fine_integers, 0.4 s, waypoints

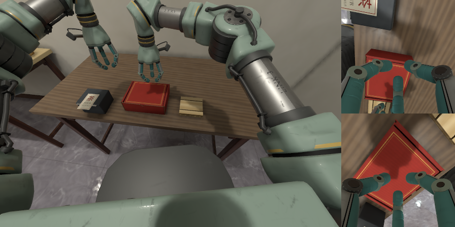R 577 37 153, 0 0 -100, -100 1 0, 30, tips 0 -23 147, 20 12 147, -20 11 147. L 622 228 205, 0 1 -100, 88 48 1, 23, tips 0 20 146, 17 -10 147, -17 -10 146. Base. Camera 101 -10 492, 60 -5 -80, -9 -100 0
57663,3679,15334,-22061,22325,-24,2959,0,-2278,14656,1975,1155,14680,-1986,1103,14686,62171,22814,20507,-16070,-26988,-103,2325,0,1991,14630,1671,-987,14658,-1692,-981,14642,0,0,0

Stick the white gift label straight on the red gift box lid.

57661,3856,15314,-22074,22327,-52,2945,0,-2260,14661,1964,1105,14701,-2023,1112,14698,62182,22994,20462,-16073,-26992,-87,2388,0,1978,14627,1689,-1049,14659,-1777,-1018,14645,218,-2677,369
